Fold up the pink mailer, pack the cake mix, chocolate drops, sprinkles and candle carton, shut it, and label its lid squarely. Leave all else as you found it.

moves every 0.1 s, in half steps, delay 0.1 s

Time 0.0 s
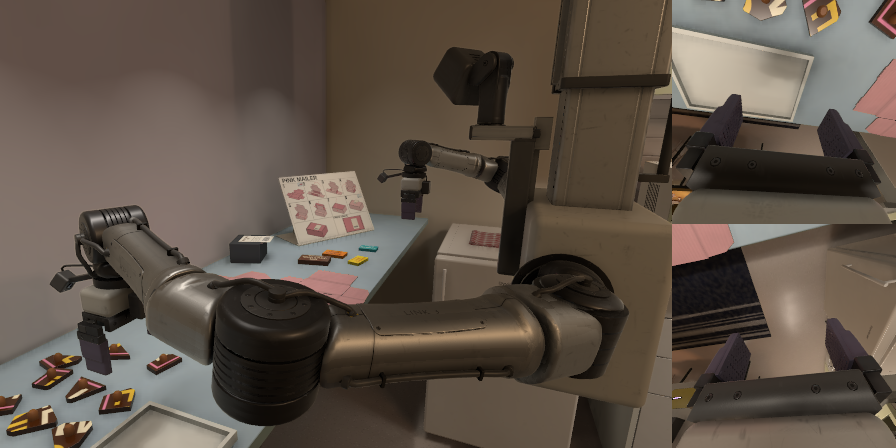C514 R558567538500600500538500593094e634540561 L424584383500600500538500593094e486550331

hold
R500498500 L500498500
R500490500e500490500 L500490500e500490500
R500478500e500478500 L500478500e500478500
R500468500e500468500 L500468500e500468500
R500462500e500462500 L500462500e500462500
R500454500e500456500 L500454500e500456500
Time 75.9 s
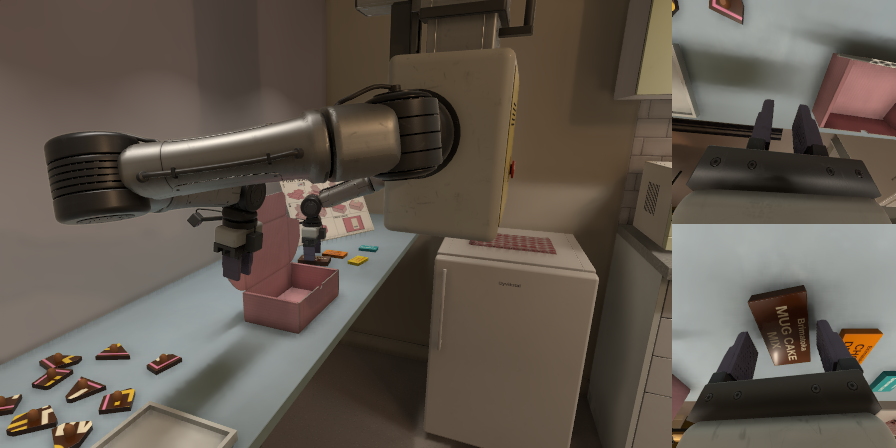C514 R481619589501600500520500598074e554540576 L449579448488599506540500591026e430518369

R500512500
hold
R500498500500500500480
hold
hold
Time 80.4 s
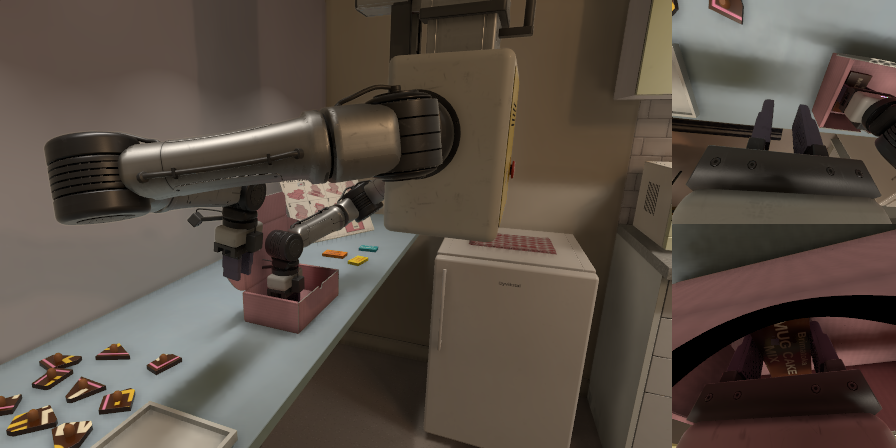C514 R469622489500600500541500591063e522559549 L449579448488599506541500591026e430518369

hold
hold
hold
R500462500
R500424500
R498402502
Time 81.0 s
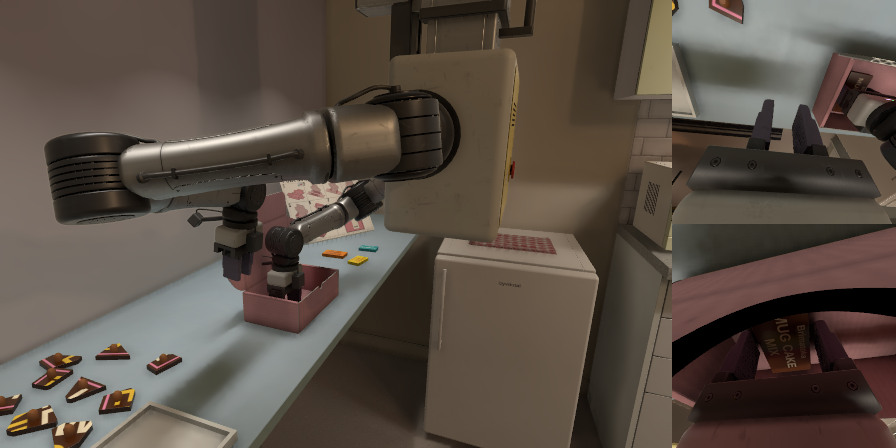C514 R469614489500600500541500591069e521557551 L449579448488599506540499591026e430518369

R503400507500500500497
R518422534
R533452567e541458558
R543478589
R548492596
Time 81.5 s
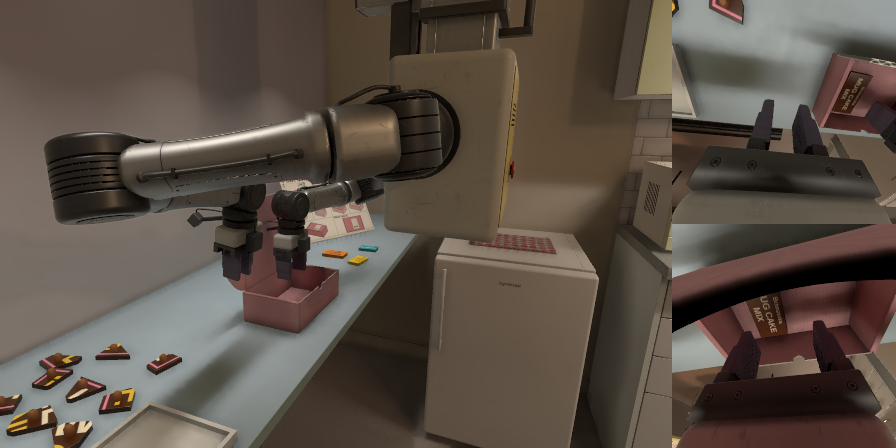C514 R474597498500600500541500591066e524548559 L449579448488599506541499591026e430518369

R550500598500498500500
R548500598
R548500598
R550500598
R547502600
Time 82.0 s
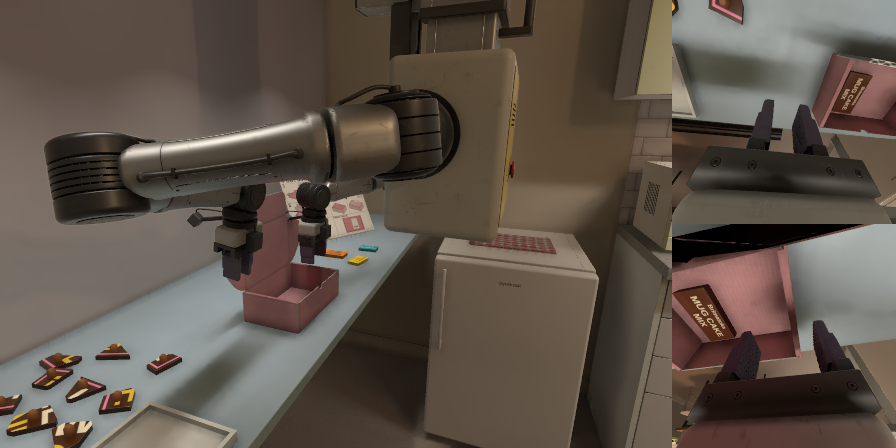C514 R489596527500600500540500592066e553538576 L449579448488599506541499591026e430518368

R541504603e579458526
R535508604500498498500
R528510604
R520516605
R514520606
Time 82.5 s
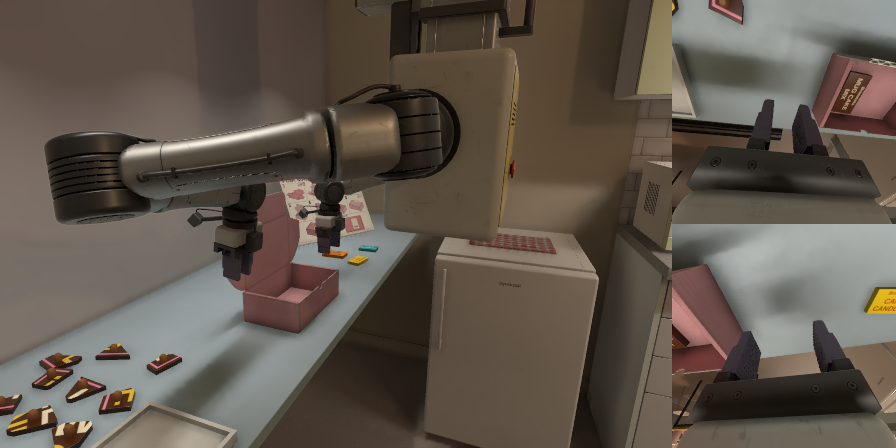C514 R498599556501600500539500592066e571529581 L449579448488599506541499591026e430518369

R510522607
R506524607502498500500
R506524607
R506524607
R506524607
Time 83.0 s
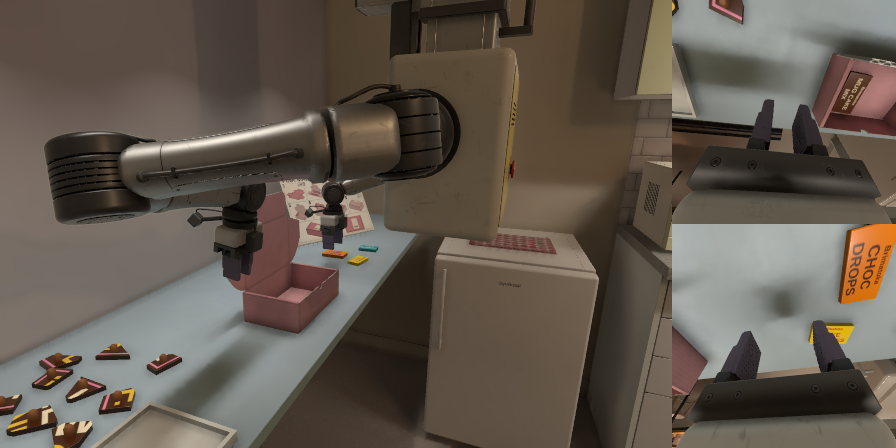C514 R500605585501600500538500592066e575528581 L449579448488599506540499591026e430518369

R506524603e486504500
R505522596e478504500
R504518584500498500500
R500510547
R500504514
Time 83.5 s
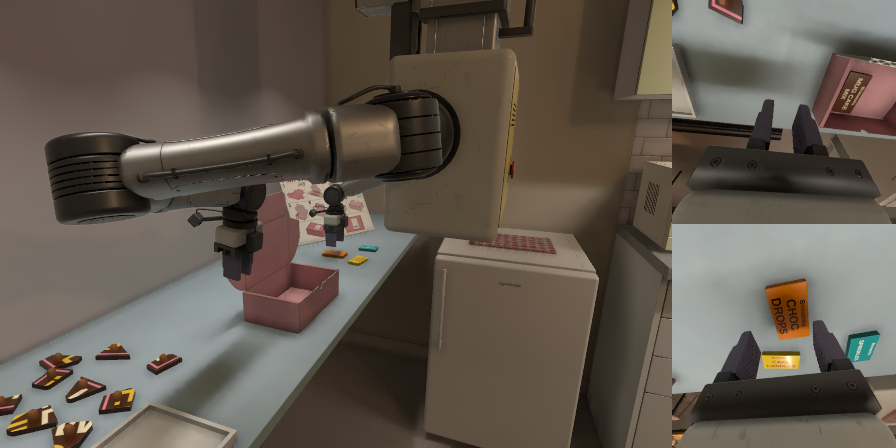C514 R501610607501600499538500593066e570530581 L449579448488599506541499591026e430518369

hold
hold
hold
hold
R500526502
R497550506
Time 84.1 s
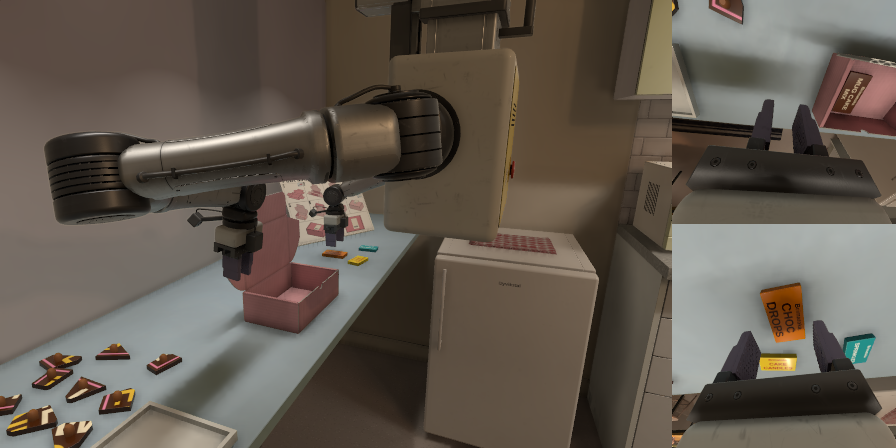C514 R501611608500600500538500593066e570531581 L449579448488599506541499591026e430518369

R498558502
R500548502
R502528502
hold
R500500500
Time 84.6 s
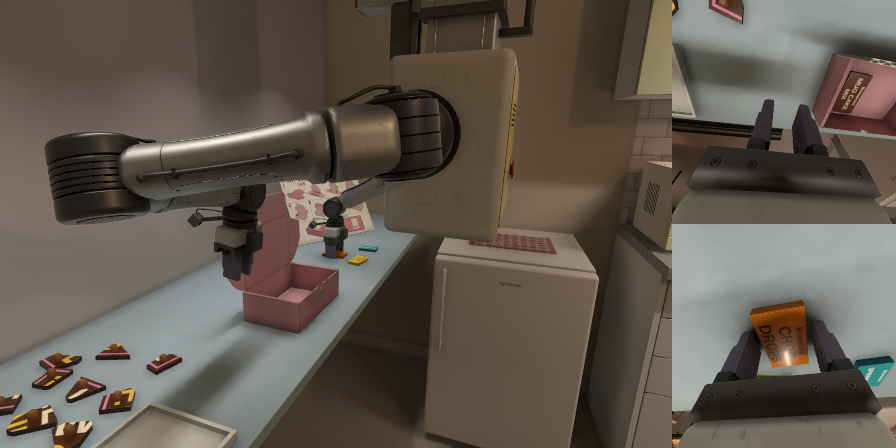C514 R501622608501600500538500593066e566536579 L449579448488599506540500591026e430518369

R500500500500500500481
hold
hold
hold
hold
hold
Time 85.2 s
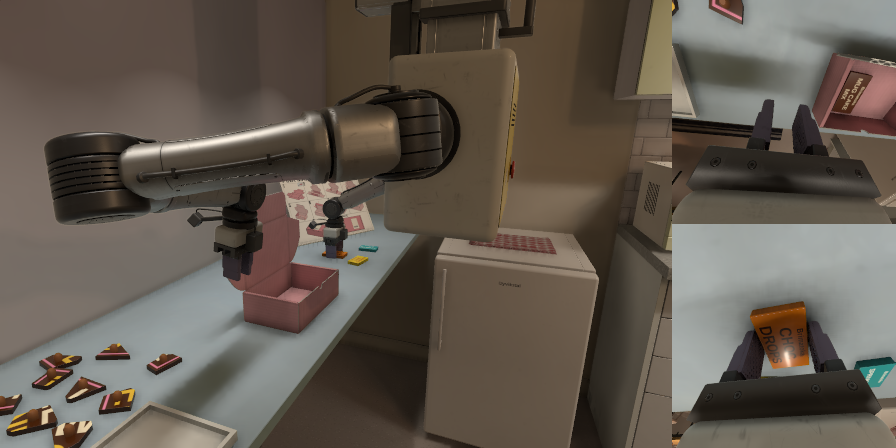C514 R501622608501600500538500593050e566536579 L449579448488599506541499591026e430518369

R500494500
R499464494
R499436482500500500497
R497436449
R495454414500502500500
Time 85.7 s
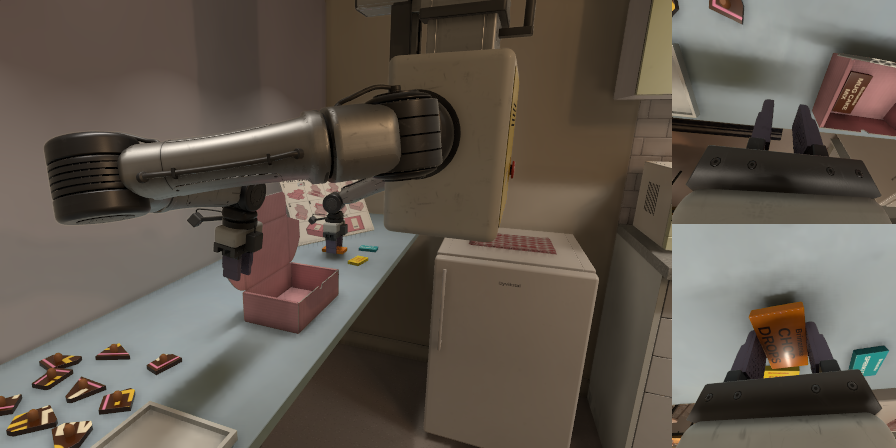C514 R501613605500600500538500593049e571531581 L449579448488599506541499591026e430518369

R494470395e521478506
R494474393
R492474393
R493476389498502500500
R493476389
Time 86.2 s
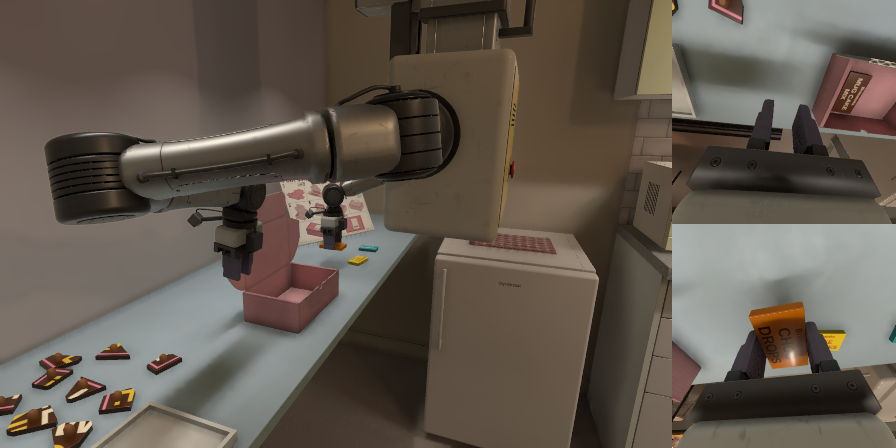C514 R499605577500600501538499592049e574528581 L449579448488599506540499591026e430518369

R494474393
R494474393
R493476391500502500500
R489478390e456516494
R484480394e443520490
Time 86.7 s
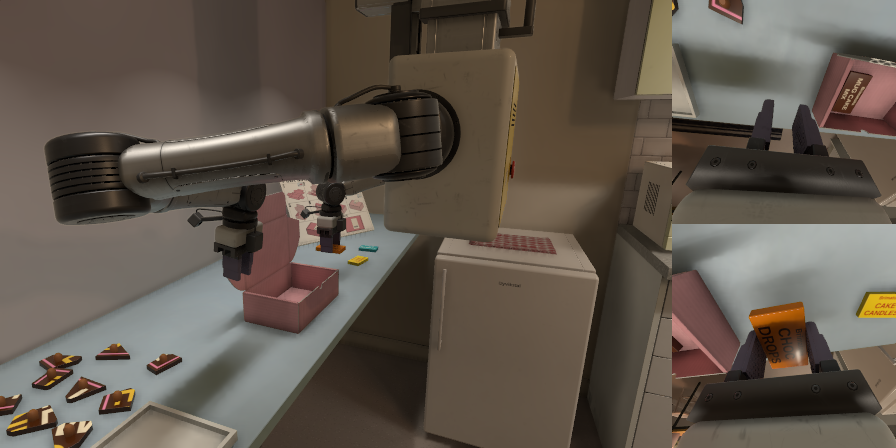C514 R497598548500600501540499592049e567531580 L449579448488599506541500591026e430518369

R474486396e430528484
R461494396
R448502402498502500500
R443508409
R443510419
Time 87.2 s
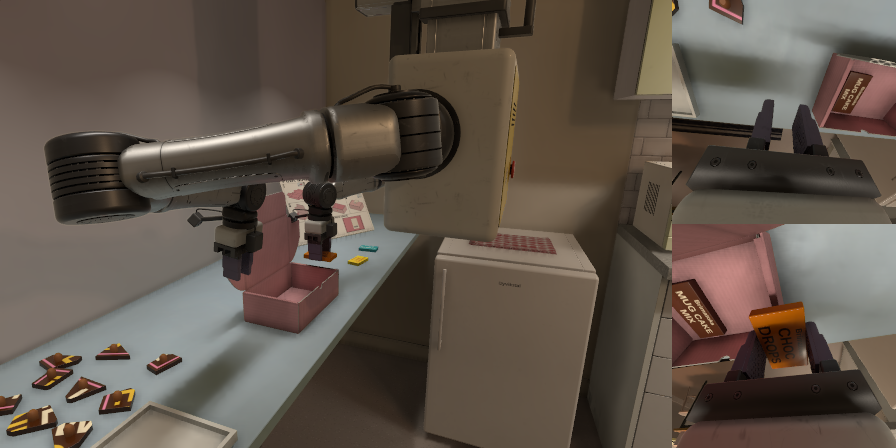C514 R487596520500600500541500591049e545541573 L449579448488599506540500591026e430518369

R447510432
R468506460
R490502488
hold
hold
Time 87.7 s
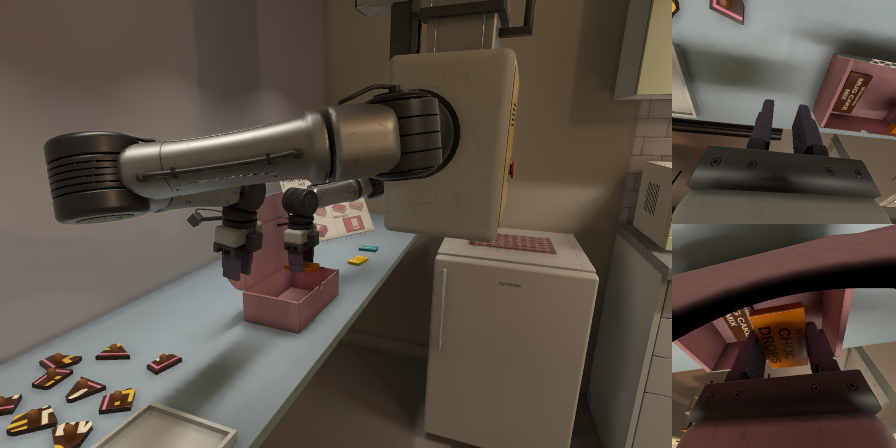C514 R478598509500600500541500591049e535545567 L449579448488599506541499591026e430518369

R498536500e501508496
R500572500
R500590498
R500590498
R500572500
